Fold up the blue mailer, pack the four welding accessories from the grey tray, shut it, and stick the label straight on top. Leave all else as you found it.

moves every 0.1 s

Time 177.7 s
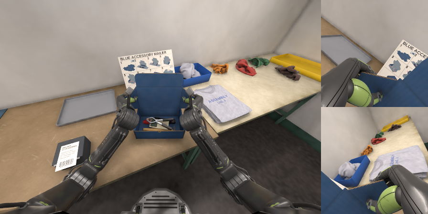C546 R541603362466543584593500538022t515527624i521565625m504565625r488566622l472569609e577626267 L465602362534542584593500462023t515472624i521435625m504434625r487435622l473431609e428624267 E500546

R522498494500484500500t501494500i500505500m500505500r500505500l500505500 L478499494500516500500t500507500i500495500m500495500r500494500l500494500
R527498491500484500500t500497500 L473499492500516500500t500503500l500497500
R532498491500484500500t500496500i500506500m500505500r500505500l500505500e555481476 L467498491500516500500t500504500i500494500m500495500r500494500l500495500
R537499492500485500500m500504500r500504500e558473474 L462498492500515500500m500496500l500497500
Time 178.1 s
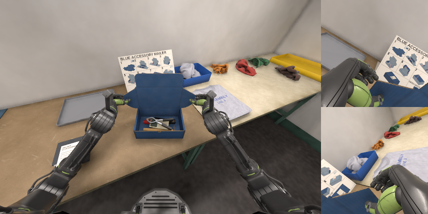C546 R551603359447543573581500559033t515522624i521570625m504570625r488571622l473574609e598621258 L454602359553543573581500441034t515478624i521430625m504429625r487428622l473426609e407619257 E500546

R536499503500488500500t500495500i500506500m500506500r500506500l500505500e548470482 L464498503500512500500t500505500i500494500m500494500r500495500l500495500
R530498521500490500500e531473500 L470499521500509499500m500496500
R520498525500494500500e516482509 L480499526500506499500
R510500514 L490500515
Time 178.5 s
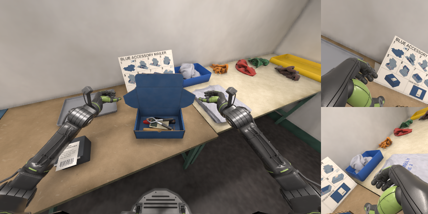C546 R564603365436543564571500570043t515518624i521576625m504576625r487577622l473579609e613610256 L442602365564542564571500430044t515482624i521424625m504424625r487424622l473421609e393608255 E500546

R502500503500500500500
L500498497
hold
hold
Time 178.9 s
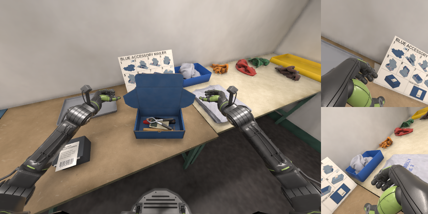C546 R564603366436543564571500571044t515518624i521576625m504576625r487577622l473579609e613610256 L442601366564542564571500430044t515483624i521424625m504424625r487424622l473421609e393607255 E500546

hold
R500499500
hold
hold
hold
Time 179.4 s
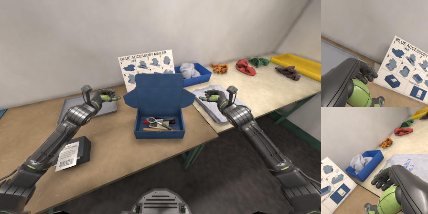C546 R564603366436543564571500570044t515518624i521576625m504576625r487577622l473579609e613610256 L442602366564542564571500430044t515483624i521424625m504424625r487424622l473421609e393607255 E500546

hold
R487499503500499500500 L514499501
R475499505t500498500i500502500m500502500r500502500l500502500 L527499501500502500500t500502500i500498500m500498500r500497500l500498500e514509513
R474499497500497500500 L529499494500505500500e508505507
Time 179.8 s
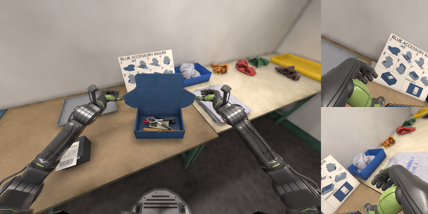C546 R557603367435543563570500571045t515517624i521577625m504577625r487578622l473580609e610612259 L449602366565542563570500428045t515483624i521423625m504423625r487422622l473420609e396609258 E500546

R479499487500494500500t500496500i500503500m500503500r500503500l500503500 L524499486501508500500t500504500i500496500m500496500r500496500l500496500e498499498
R479498483500490500500 L525499484501513500500
R476499486500486500500t500495500i500503500m500502500r500503500l500502500 L527499488500517500500t501505500i500497500r500498500
R475499493500483500500t501495500r500502500 L527498495500518500500t501505500m500499500
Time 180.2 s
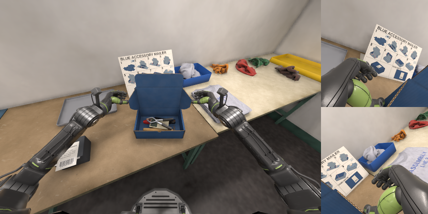C546 R547603361426543552557500582050t514515624i521580625m504580625r487581622l473583609e611611259 L460602361577542548553500415050t514485624i521419625m504419625r487419622l473417609e394607258 E500546

R476500498500483500500i500501500r500501500 L527499501500518500500t502503500i500502500m500502500r500502500l500502500
R476499501500483501500r500499500e509483514 L528499504500518500500
R475499503500484501500t501499500r500496500l500497500e506482518 L528498506500517500500t502497501i500505500m500505500r500505500l500504500
R476498505500485500500t501506500i500497500m500499500e502485520 L522498506500513500500t501497500i500501500m500501500l499504500
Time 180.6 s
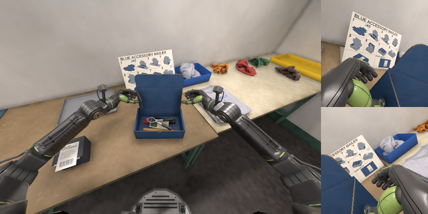C546 R536603361415542531535500594051t514514624i521581625m504580625r487579622l473581609e615604264 L472602362586542527530500405047t514485624i521423625m504423625r487422622l473420609e392600265 E500546

R478498505500487500500t501512499i500494500m500497500r500495500l500495500e498488520 L516498505500509500500t501489499i500505499m500502499r500505500l499505500
R484498505500491500500t502521497i499489499m500494499l500496500 L512499505500507500500t502479496i500510499m500505499r500505500l500505500
R488499505500494500500t502521495i499488498m500492498r500496500l500495500 L510498505500505500500t502478495i500511498m500507498
R491499505500495500500t502523493i499485497m500491498r500496500l500496500 L508499504500504500500t502477494i500512498m500508499r500504500l500504500
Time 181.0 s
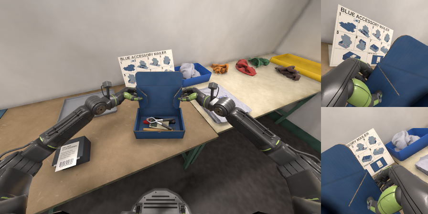C546 R529603364412542520522501598024t516534621i520572625m504574624r487574622l473576609e614600271 L478602364589543518520500402022t515467621i521432624m504428624r487428622l473426609e394597271 E500546

R491499504501496500500t502518494i500487497 L507499504501503500500t501491498i500506499m500504500
R492498502501497500500t502515495i500486497m500491499r500494500l500495500 L506499503501502500500t501498500i500506499m500504500r500505500l500506500
R493498502500497500500i500486497m500491499r500494500l500494500 L504498502500502500500t500503502i500504500r500506500l500506500
R493498502500497500500t502509497i500486497m501492499r500493500l500493500 L503498501t501500501i500504500m500503500l500505500
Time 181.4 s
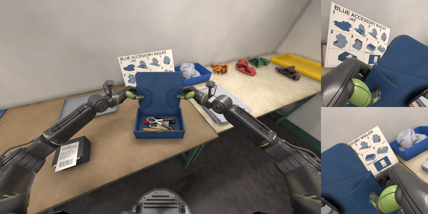C546 R527603365411542515517500599003t516545618i520563623m504565623r487568622l473570609e612598274 L480601365589542515516500401014t515464622i521438623m504433624r487434622l473432609e395596274 E500546

R493498501t502509497i500487497m501493499r500495500l500494500 Lt501494499m500503500
R495498500500499500500t502509497m500495499r500495500l500495500 Lt502489496i499503499
Rm500495499r500496500 Lt502488495i499504498m500503499
Rt502509497m500495499r500496500l500497500 Lt502494498i500504499
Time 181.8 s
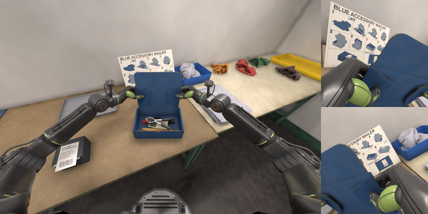C546 R526603366411542514516500599001t515546619i521561624m504562624r487563622l473564609e611598276 L480602365589542515516500401006t515459620i520439623m504436623r487435622l473433609e395596274 E500546

Rt502507498i500491498r500496498l500497500 Lt501500501i500503500m500502500r500504500l500504500
R502498498t501504499i500494499m500497500r500497499l500498500 Lt500502501i500502500r500503500l500503500
R514499497500503500500t500502499i500498499m500499499r500499500l500501500 L498499499t500499500i500501500m500500501r500501500l500501500
R530499497500506500500t500501499i500500499m500500499r500501500 L495499499500499500500t500498499i500499500m500499500r500498500l500497500
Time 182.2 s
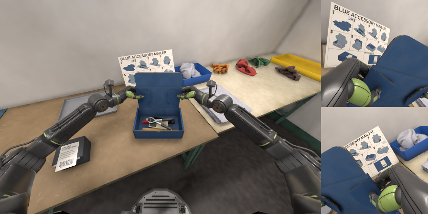C546 R530603365411542516518500598002t516544620i521561624m504562624r487563622l473563609e613598274 L480602365589542515516500401008t515462621i521440624m504437624r487438622l473436609e396596274 E500546

R545499498500506500500t500500499i500503500m500503500r500503500l500504500 L491499498500498500500t500499499i500497500m500497500r500495500l500495500
R551499500500505500500t500501499i499500500m500501500r500501500l500501500 L487499498500498500500t500497498i500500499m500500499r500498500l500498500
R552499503t499486503i500510501m500509501r500510500l500510500 L475499498500497500500t500499499i500499499m500498500r500497500l500498500
R547496505501501499500t499484504i500507501m500506501r500507500l500508500 L463499499500496500500t500502499i500496500m500495500r500495500l500495500
